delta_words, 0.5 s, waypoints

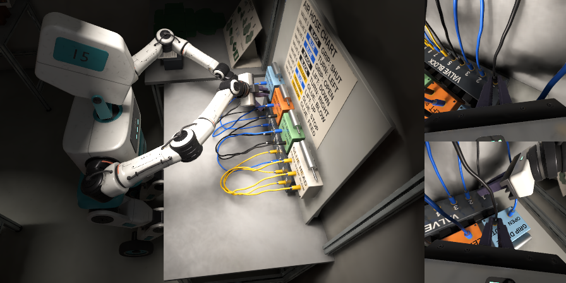R 236 840 865, 66 56 50, -9 -60 79, 13. L 236 970 891, 74 57 -37, -8 61 79, 14. Base. Camera 1037, 0 82 58, 100 0 0

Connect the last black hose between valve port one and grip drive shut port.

R right 3 away 1 tipaway 0 open 12 L right 4 up 1 open 11 B499500500
